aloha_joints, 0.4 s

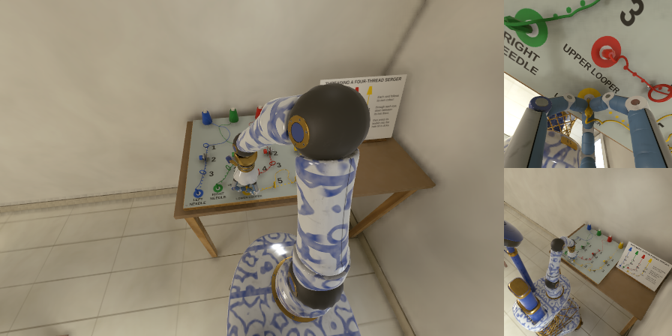R joints -8 18 13 124 -6 38 103, 407 120 798, 1 1 -100, 19 -98 -1, 6, tips 0 -9 132, 10 6 132, -10 6 132. Torso joints 408. Base. Head -6 51. Camera 15 142 1426, 62 -7 -78, -11 -99 0
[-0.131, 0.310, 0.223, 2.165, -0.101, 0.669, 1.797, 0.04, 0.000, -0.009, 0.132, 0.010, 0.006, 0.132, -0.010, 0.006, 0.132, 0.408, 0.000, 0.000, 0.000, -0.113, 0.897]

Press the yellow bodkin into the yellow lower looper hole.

[-0.138, 0.332, 0.217, 2.172, -0.109, 0.640, 1.805, 0.00, 0.000, -0.001, 0.126, -0.002, -0.001, 0.124, 0.003, -0.001, 0.122, 0.408, 0.000, 0.000, 0.000, -0.111, 0.897]
